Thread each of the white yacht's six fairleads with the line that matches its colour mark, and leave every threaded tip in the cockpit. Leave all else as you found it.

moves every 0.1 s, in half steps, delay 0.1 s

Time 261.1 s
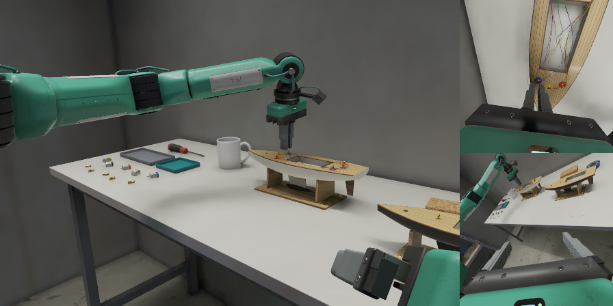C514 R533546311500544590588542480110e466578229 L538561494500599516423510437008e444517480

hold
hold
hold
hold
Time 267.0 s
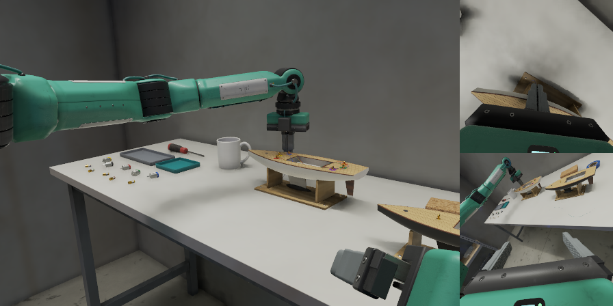C514 R533546311500544590588542480110e466578229 L540571501500600500590500456001e449521476

hold
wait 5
L499478501
L500460506
L499450504
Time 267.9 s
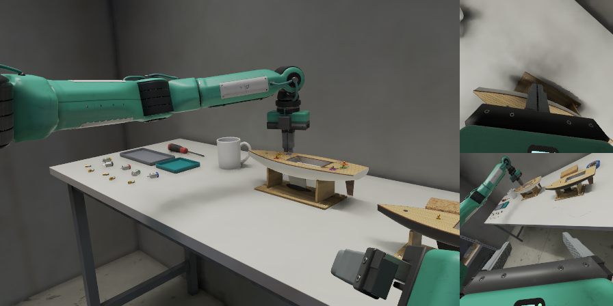C514 R533546311500544590588542480110e466578229 L541568502500600500590500456001e449521476

L499446501
L500434497
L500422492501500499500
L499416484504500496500
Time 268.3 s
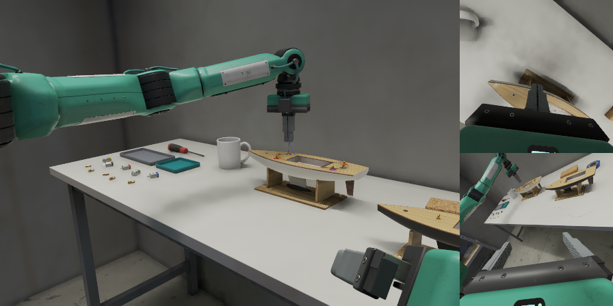C514 R533546311500544590588542480110e466578229 L541556502501600500590499456001e451516476

L499414476507500490500
L499414467510500485500
L499416462511500483500
L499416462513500482500
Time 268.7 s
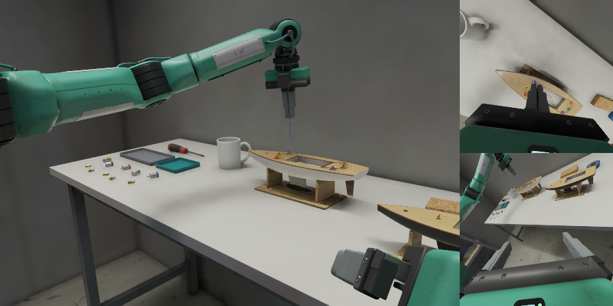C514 R533546311500544590588542480110e466578229 L541538497509599506590494456001e448512477

L499416459513500482500
L493418456513500482500
L486422455513500482500
L471432450511500483500
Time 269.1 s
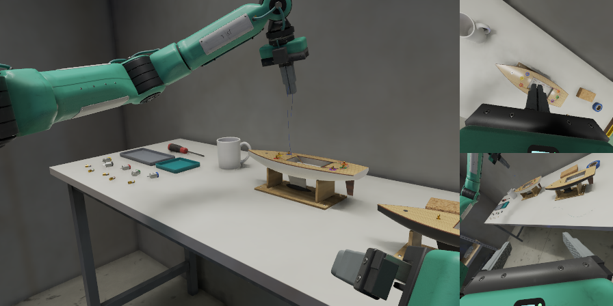C514 R533546311500544590588542480110e466578229 L541521488523596516588486455001e444509480

L457444445509500483500
L442466442504496487500
L428484439500492492500
L420506436496488496500
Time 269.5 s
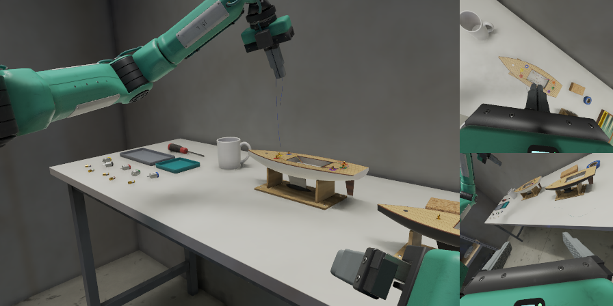C514 R533546311500544590588542480110e466578229 L531511477533592522587479456001e435508483

L411520433493486499500
L410526434490484501500
L410526434490484501500
L410528434490484504500
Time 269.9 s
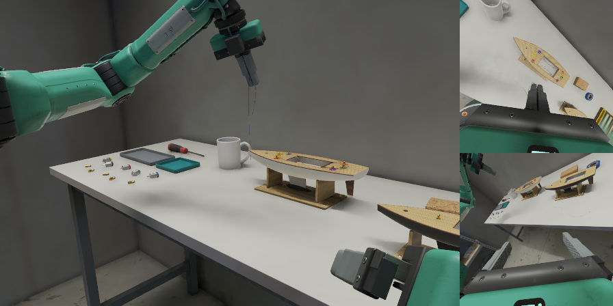C514 R533546311500544590588542480110e466577229 L512515463533592521591475467001e422510487

L414532439490486504500
L425544444490488504500
L437558453491492506500
L452568466493496507500
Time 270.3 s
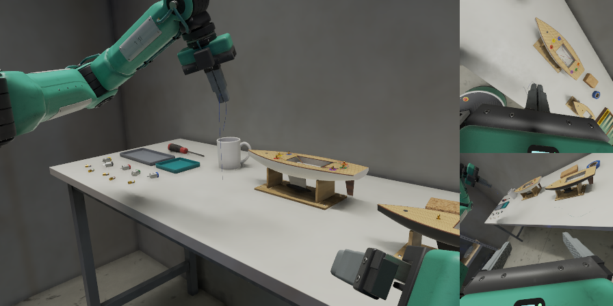C514 R533546311500544590588542480110e466577229 L495523451529594518594475477001e411511490

L465572476494498508500
L472576480494498508500
L477576486494500508500
L484572504494500508500
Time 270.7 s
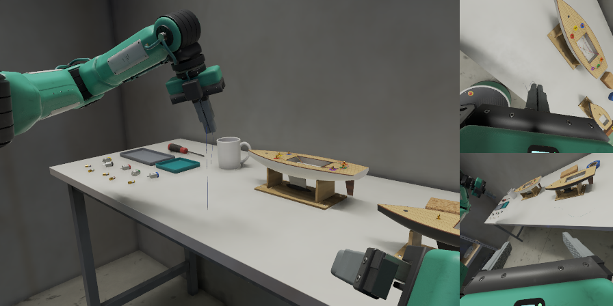C514 R533546311500544590588542480110e466577229 L488540447524596515596479480001e402511490

L490568524494500508500
L500560542496500507500e479502501
L507554555496500507500e486504500
L511550559497500506500e490504501
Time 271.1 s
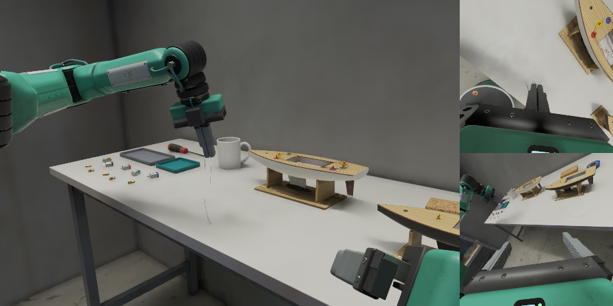C514 R533546311500544590588542480110e466578230 L488554453518598512597485480001e395511490

L508548559497500506500
L508548559497500506500
L508548559499500507500
L509548561499500507500
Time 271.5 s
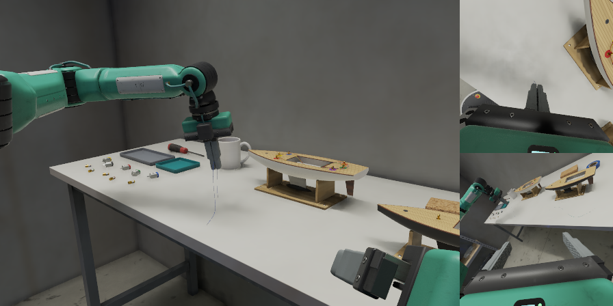C514 R533546311500544590588542480110e466577229 L490566467513599509598489481001e393511490

L509548558497500506500
L508544554497500506500
L505538548497500506500
L504532541497500503500
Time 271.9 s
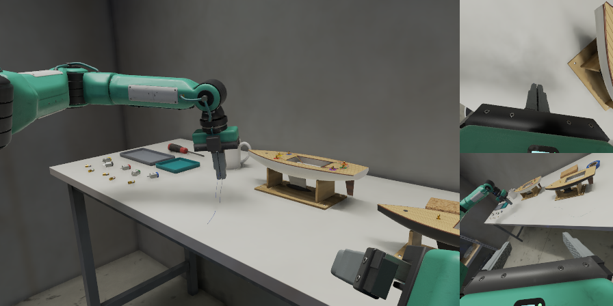C514 R533546311500544590588542479110e466578229 L493576479508599507598494481001e395511490

L504526535497500503500
L504520530497500503500
L503518525499500504500
L501510516
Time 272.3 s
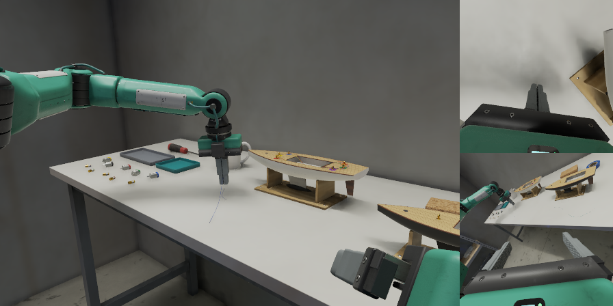C514 R533546311500544590588542480110e466578229 L494582487505600504598496481001e398512490

L499502504
L497498500500498500500
hold
hold
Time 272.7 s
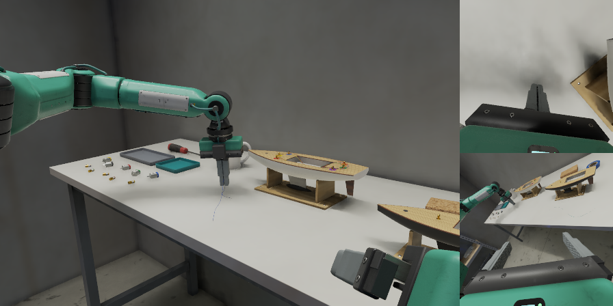C514 R533546311500544590588542480110e466578229 L494583488504600504598497482001e399512490

L500496497500500500508
hold
hold
hold
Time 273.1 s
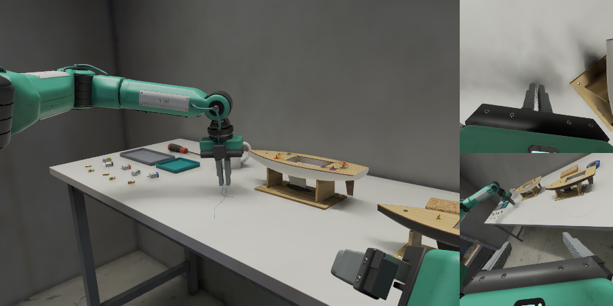C514 R533546311500544590588542480110e466578229 L494583488503600504598497482008e399512490

L497494497
L497474497500502500500
L497452494501508499500
L496446484506536497500
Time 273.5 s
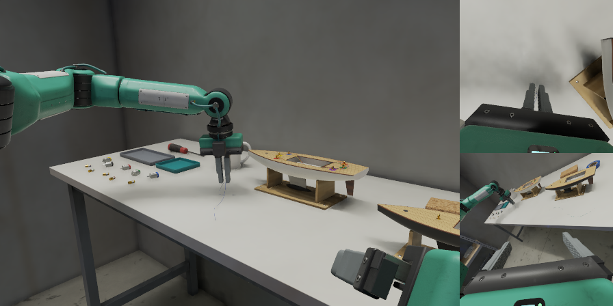C514 R533546311500544590588542480110e466578229 L494580488504600504598497481008e399512490

L493456470510566496500
L495472463513582496500
L495486460514586497500
L493492462517586500500
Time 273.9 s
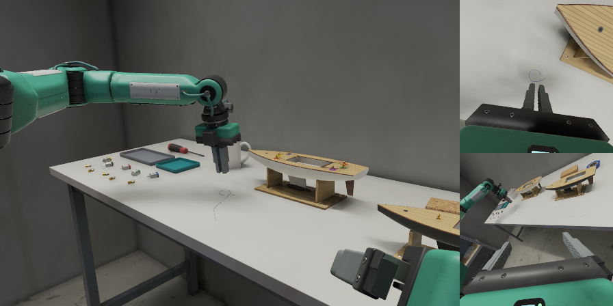C514 R533546311500544590588542480110e466578229 L493572482509599508577498437008e395511490

L493496462516586502500e493502501
L493498462516586504500e497504500
L493500462514586506500e501504501
L490506462513586510500
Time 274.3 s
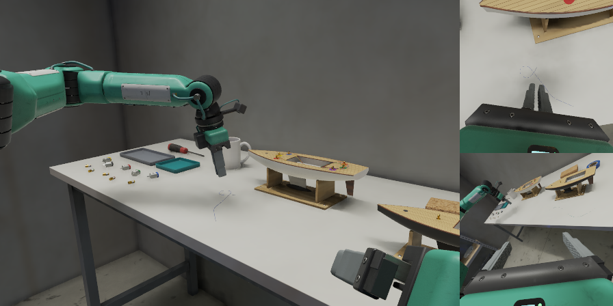C514 R533546311500544590588542480110e466578229 L492572474514598513523509403008e393511490

L492508463510586513500
L490512462508586514500
L492512463507586516500
L490516465503586517500
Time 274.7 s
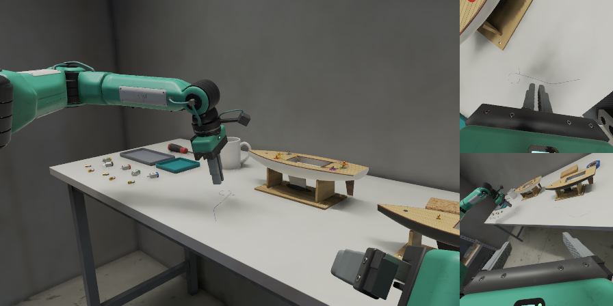C514 R533546311500544590588542480110e466577229 L490575466513599511460515410008e394511490

L489518463500588517500
L489520463498586516500
L490520465497586514500
L492518466494584514500
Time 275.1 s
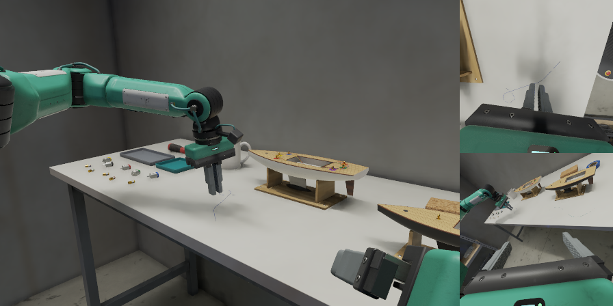C514 R533546311500544590588542480110e466577229 L489579459506600505412508453008e397511490

L492516469494576511500
L493512476496556507500
L493506484499536504500
L496502490499518501500
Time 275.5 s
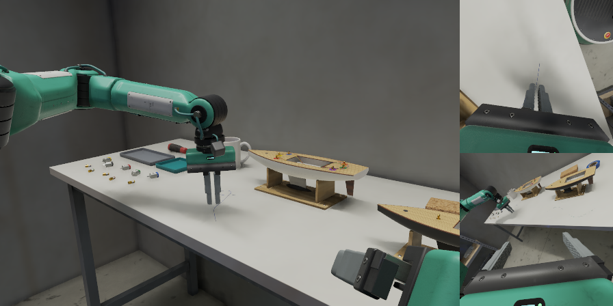C514 R533546311500544590588542480110e466577229 L487583453500600500400500499008e401513490

L499498496
hold
hold
L500504492503492500500
L502512484506486500500
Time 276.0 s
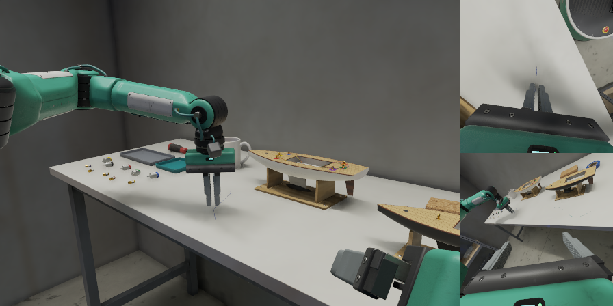C514 R533546311500544590588542480110e466577229 L487583453500600500400500504008e402513490

L502518482506484500500
L500518483504486499500
L500516489503490500500
L499512493
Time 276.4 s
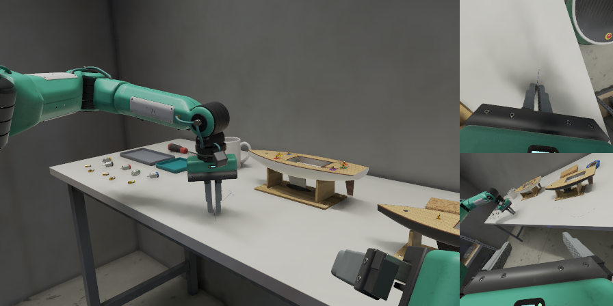C514 R533546311500544590588542480110e466577229 L488587450500600503400500494008e405514490

L500506497
hold
hold
hold
L499500499493500499500
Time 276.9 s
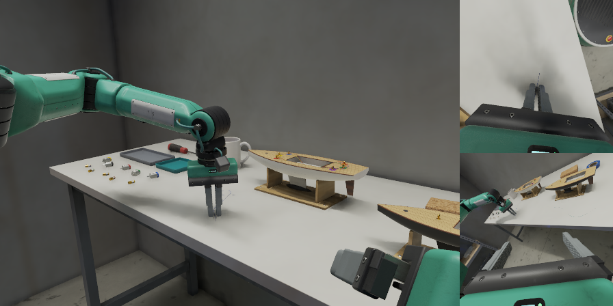C514 R533546311500544590588542480110e466577229 L488588449500600503400500492008e406515490

L499500499484500498500
L499500499487500498500
hold
hold
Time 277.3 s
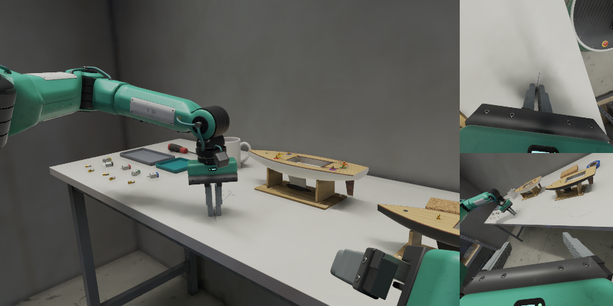C514 R533546311500544590588542480110e466577229 L488588449500600496400500492008e404514490

L499500499506500500500
L500500500508500500497
L500500500506500500500
L499498499503500500500
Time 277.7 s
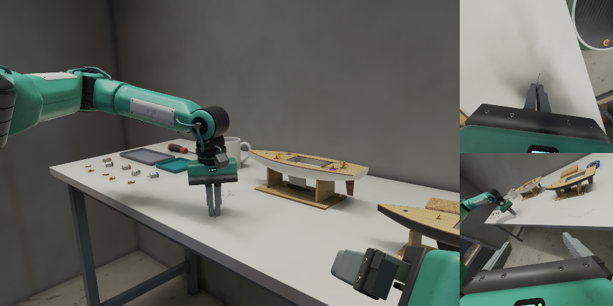C514 R533546311500544590588542480110e466577229 L488588449500600499400500492001e405514490

hold
hold
hold
hold
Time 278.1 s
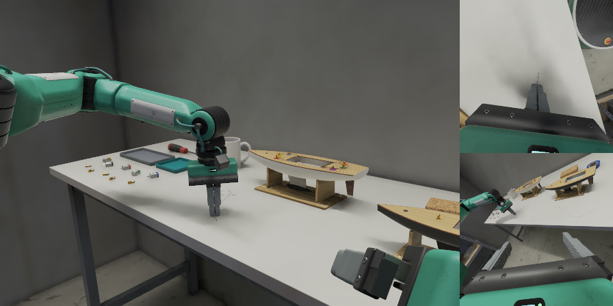C514 R533546311500544590588542480110e466577229 L488588449500600500400500492001e405514490

hold
hold
hold
hold
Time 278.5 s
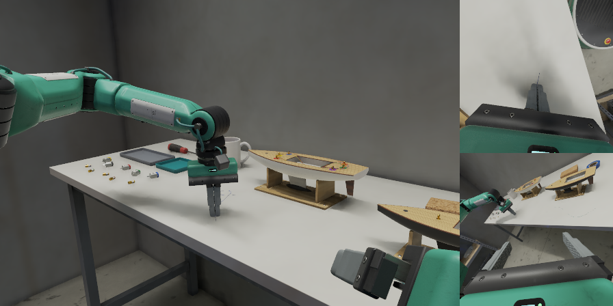C514 R533546311500544590588542480110e466577229 L488588449500600500400500492001e405514490

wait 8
L501478501501496499500
L507454504503490497500
L520430511503474492500
L532416519504458487500
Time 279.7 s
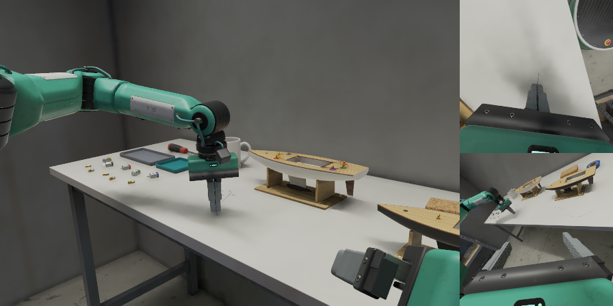C514 R533546311500544590588542480110e466577229 L489584450501600501401501488001e405514490

L541406524506450486500
L542404526504448484500
L544402527504446482500
L542404526503446480500
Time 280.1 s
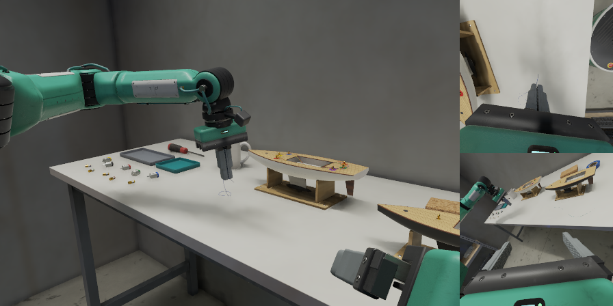C514 R533546311500544590588542480110e466577229 L497565455510599506411512456001e406513490

L538404522500448480500
L535404521500448480500
L532404521497440477500
Re503500503 L530406521495432475500e530490496
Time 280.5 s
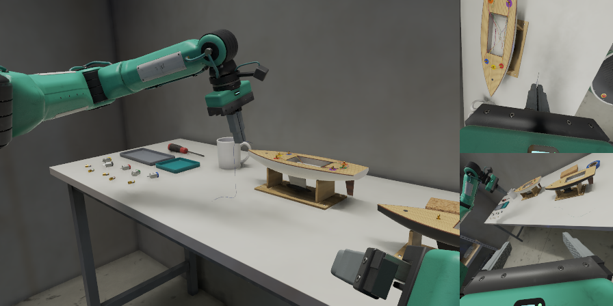C514 R533546311500544590588542480110e466577229 L506545460520597513438523425001e411513490

L527412519492428472500
L527416519488422470500
L524428516482420473500
L525436514478420474500
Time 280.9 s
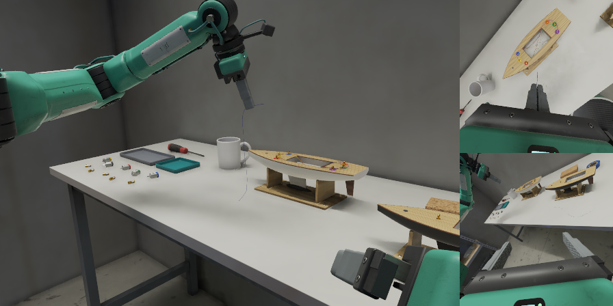C514 R533546311500544590588542480110e466578230 L513526465531593520490524403001e416511489

L528442512475420477500
L531448509473420479500
L535454505473418479500
L538460505472420480500e551484483
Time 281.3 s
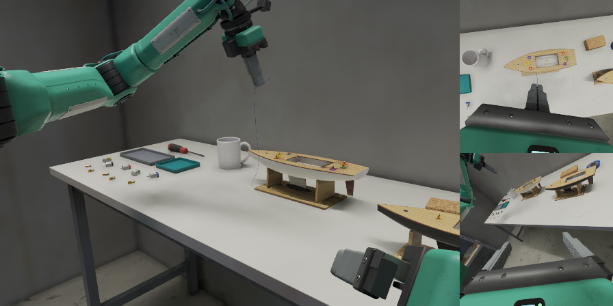C514 R533546311500544590588542479110e466578230 L519513468534592521549502413001e425510487

L541470502473420481500
L545474500475420483500
L550478496473418481500
L550482496475418480500
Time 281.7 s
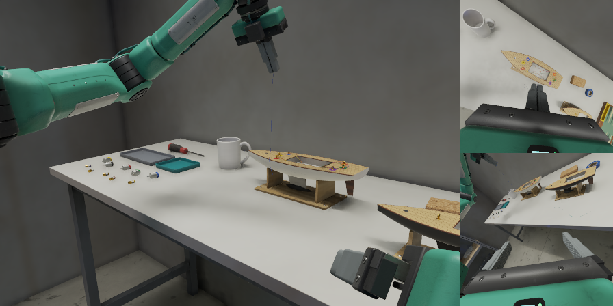C514 R533546311500544590588542479110e466578230 L529507469533592523588479458001e436507483

L548484495476420481500
L547486493478420483500
L544488490479420481500e544478473
L535492490482426481500e534480478
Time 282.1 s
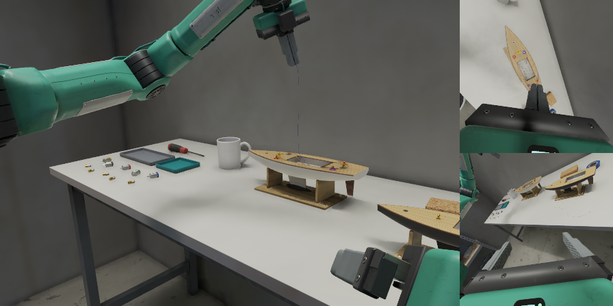C514 R533546311500544590588542479110e466578230 L540504468531592524591464520001e448506477

L528492492485442484500e533486479
L527496493490464490500
L523498497496482496500
L516506499
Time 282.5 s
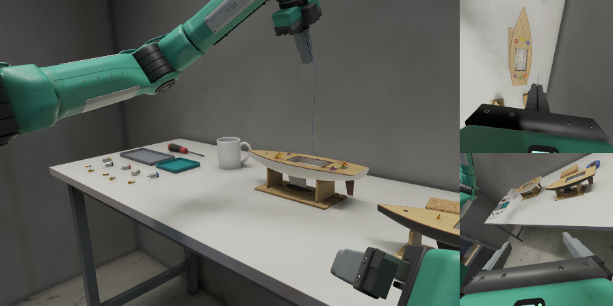C514 R533546311500544590588542480110e466577230 L547503467529592527570461560001e454502473

L507516499
L501524499
L499524499
L497518497
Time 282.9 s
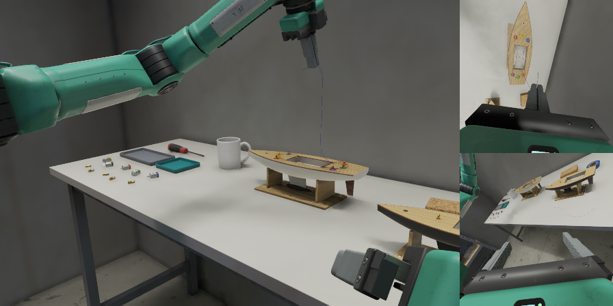C514 R533546311500544590588542480110e466578230 L550506467529592527568461562001e455503472

L497510497
hold
hold
hold
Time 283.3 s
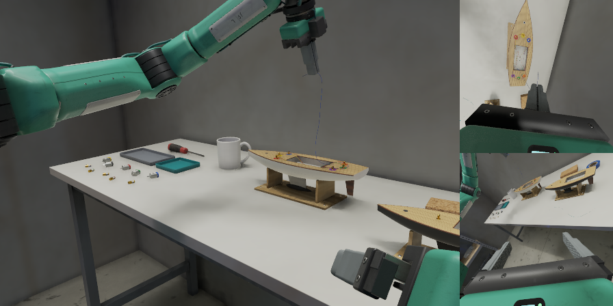C514 R533546311500544590588542480110e466578230 L550510467529592527568461562001e455505473

hold
hold
hold
hold
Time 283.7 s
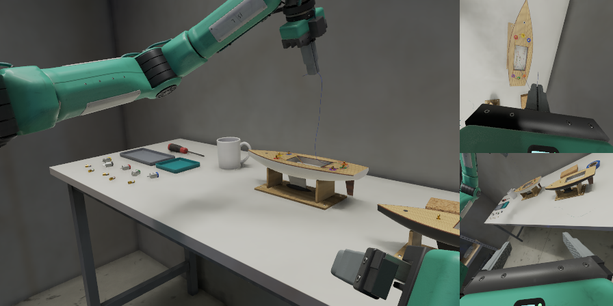C514 R533546311500544590588542480110e466578230 L550509467529592527568461562001e455505473

hold
hold
hold
hold
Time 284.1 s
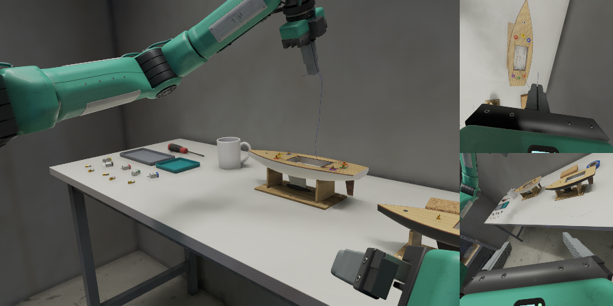C514 R533546311500544590588542480110e466578230 L550509467529592527568461562001e455505473

hold
hold
hold
hold
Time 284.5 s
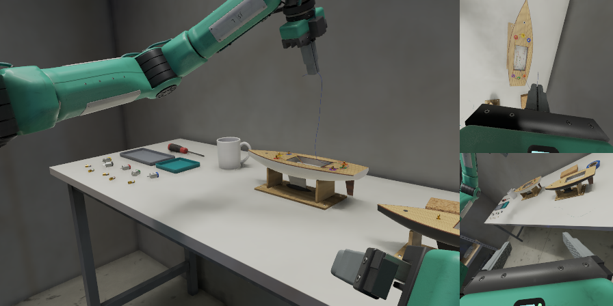C514 R533546311500544590588542480110e466578230 L550509467529592527568461562001e455505473

L486514508
L473536521
L459556535499500501500
L450570543
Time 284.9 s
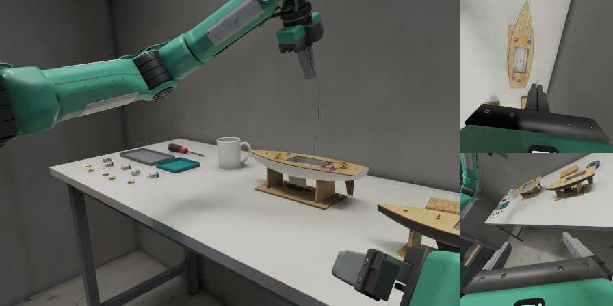C514 R533546311500544590588542480110e466578230 L547513469529592527568461562001e451507475

L447574546497500503500
L447576546
L447576546
L447576546497500503500
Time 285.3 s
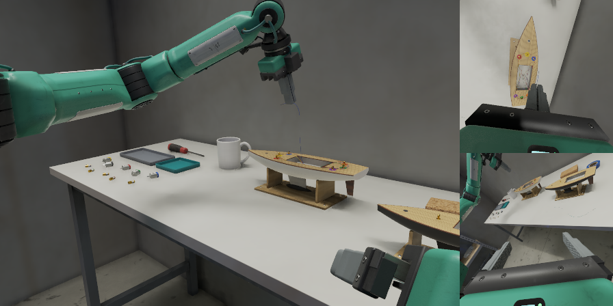C514 R533546311500544590588542480110e466578230 L537530479527593525569463562001e436513483

L450576546496498504500
L456576541494500506500
L463576534493500507500
L469574528490502510500
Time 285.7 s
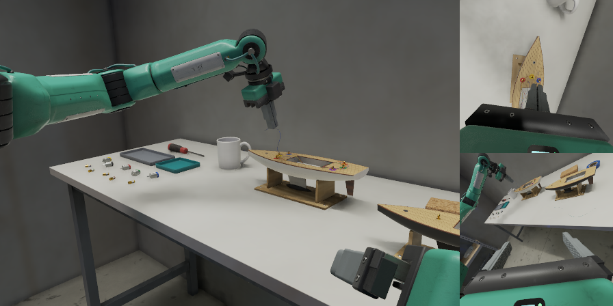C514 R533546311500544590588542480110e466578230 L527547489525594523570466563001e422515487

L473560527493510510500
L477542525499522510500
L486522520507550513500
L497508514514578514500
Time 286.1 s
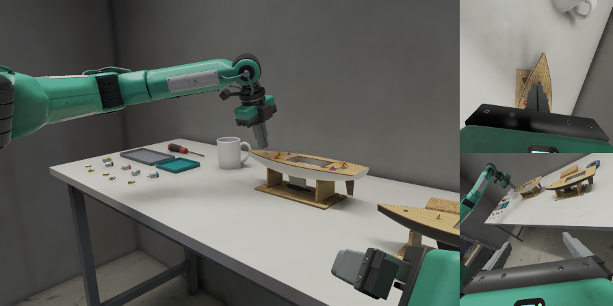C514 R533546311500544590588542480110e466578230 L522560496519597517577474559001e417516489

L506498511517590514500
L507496513518592516500
L510496513518594516500
L511496514518596516500
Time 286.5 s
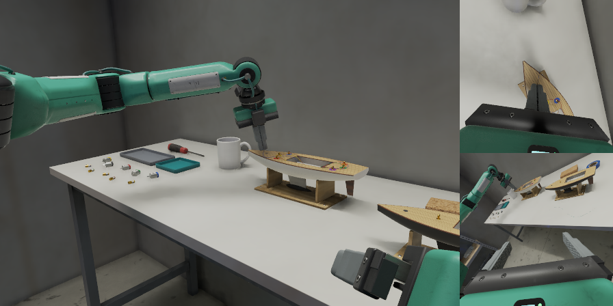C514 R533546311500544590588542480110e466578229 L522562499519597516598481500001e418517488

L513496513518594516500e520498497
L513496510518594516500e521498496
L514494506518594516500e524498496
L516496502518596516500
